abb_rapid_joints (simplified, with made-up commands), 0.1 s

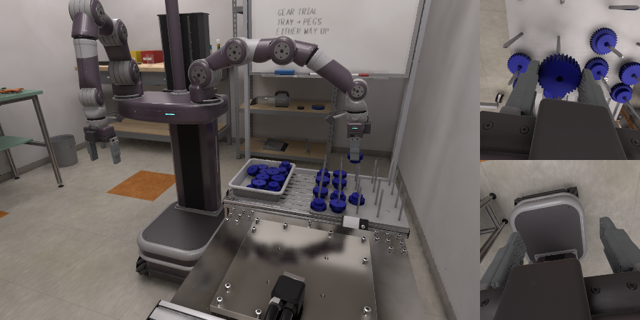R joints -17 18 40 112 0 10 16, 332 -105 131, 0 0 -100, 0 -100 0, 94. L joints 90 61 16 47 0 50 -6, 66 759 144, 1 10 -99, 99 -10 0, 50. Torso joints 579. Base. Camera 1087 691 524, -87 -31 -39, -33 94 -2
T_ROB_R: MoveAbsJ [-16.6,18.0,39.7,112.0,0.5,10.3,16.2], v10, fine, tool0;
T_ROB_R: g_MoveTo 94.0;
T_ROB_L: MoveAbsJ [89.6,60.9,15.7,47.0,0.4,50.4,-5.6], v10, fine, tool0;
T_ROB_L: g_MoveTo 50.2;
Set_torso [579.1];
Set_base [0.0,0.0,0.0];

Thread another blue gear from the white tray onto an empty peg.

T_ROB_R: MoveAbsJ [-16.6,18.1,39.7,112.0,0.4,10.3,16.2], v10, fine, tool0;
T_ROB_L: MoveAbsJ [90.0,65.8,12.3,41.8,0.4,53.5,-5.9], v300, fine, tool0;
T_ROB_L: g_MoveTo 40.2;
Set_base [0.1,0.0,0.0];
